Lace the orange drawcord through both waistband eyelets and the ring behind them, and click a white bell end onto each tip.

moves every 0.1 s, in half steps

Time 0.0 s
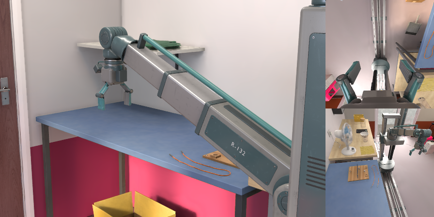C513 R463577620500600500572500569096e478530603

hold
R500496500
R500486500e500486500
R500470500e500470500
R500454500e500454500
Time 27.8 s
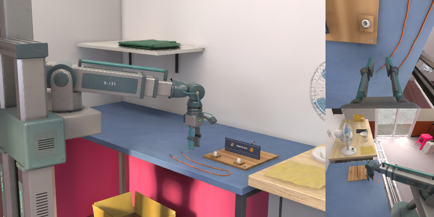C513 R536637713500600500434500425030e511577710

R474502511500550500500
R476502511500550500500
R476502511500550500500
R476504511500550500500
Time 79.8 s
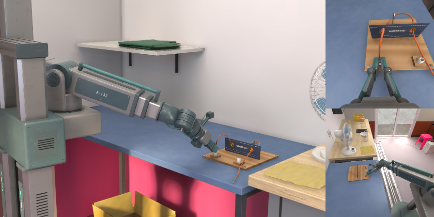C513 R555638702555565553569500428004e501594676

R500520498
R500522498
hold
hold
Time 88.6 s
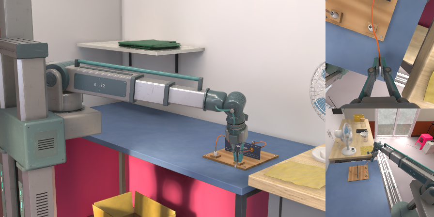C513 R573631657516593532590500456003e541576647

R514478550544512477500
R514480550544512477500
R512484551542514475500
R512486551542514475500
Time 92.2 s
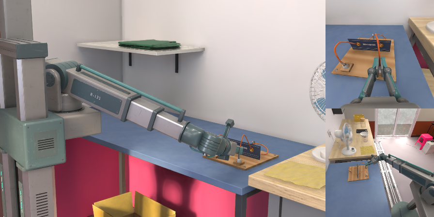C513 R577633680558535574579500438003e522605647

R502490500
hold
hold
R500498500
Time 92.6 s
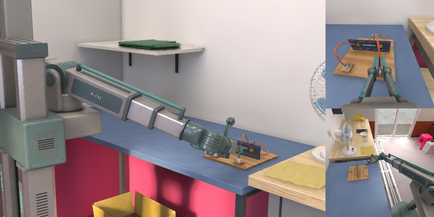C513 R577632680557536573579500438003e522604648

hold
hold
hold
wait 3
R500506500
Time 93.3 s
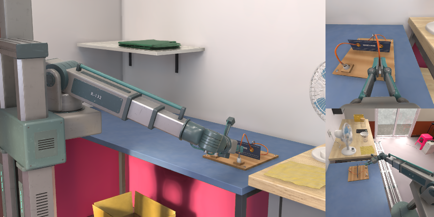C513 R577632680557536573579500438003e523603648

R500510500500500500527
hold
hold
hold
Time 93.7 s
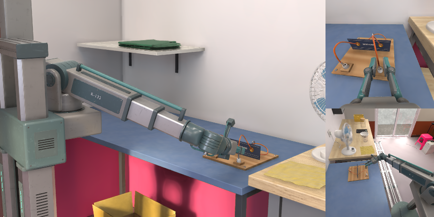C513 R577633680557536573579500438024e523604648

hold
hold
R500500498
R494498493498500502500
R489494486495500503500
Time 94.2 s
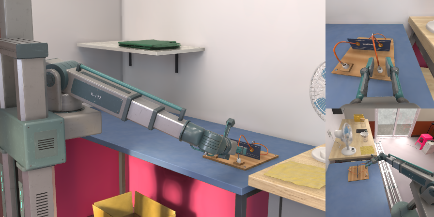C513 R577633680557537573579500438030e522604647

R476486474487500509500
R467478466482502514500
R459472470476502521500
R459468480470504524540
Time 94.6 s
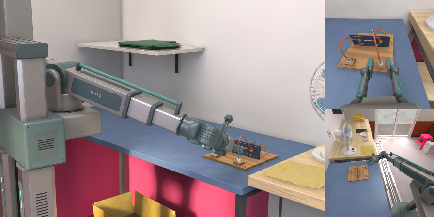C513 R572630675555547569578500438030e519597646

R462466491465506528540
R465466499463506530540
R466466505465506530540
R468466504465506530540
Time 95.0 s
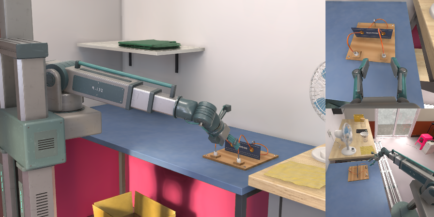C513 R566624674547568556576500436064e516582652

R469466506465508530532
R469466506465508530500
R469468506468508531500
R468468504468506531500
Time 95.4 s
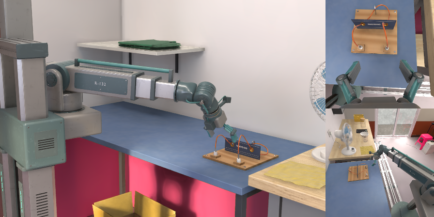C513 R561618675536585539573500432096e516569661

R469468506468506531500
R469468506466506531500
R471468506468506531500
R471470506468506531500
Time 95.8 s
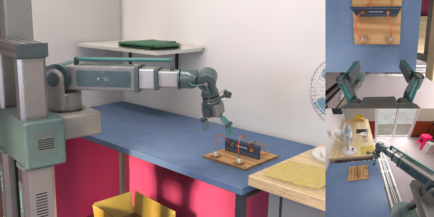C513 R556614676523595523571500430096e519559670

R476474505473506528500
R480480504480506522500
R488488502488504513500
hold
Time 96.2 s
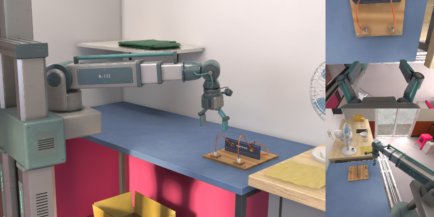C513 R552609677509599508569500427096e523554677

R498500500498500502500
hold
hold
hold
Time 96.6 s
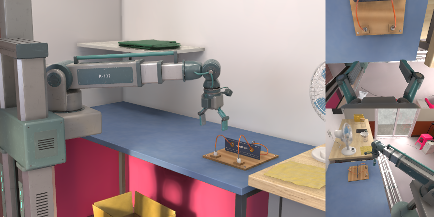C513 R552609677507600507568500427096e523554677

hold
hold
hold
hold
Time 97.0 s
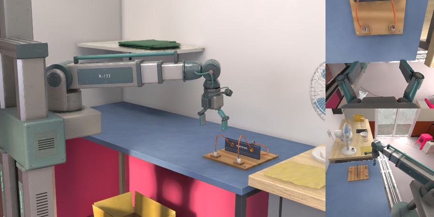C513 R552609677507600507569500427096e523554677

hold
hold
hold
hold
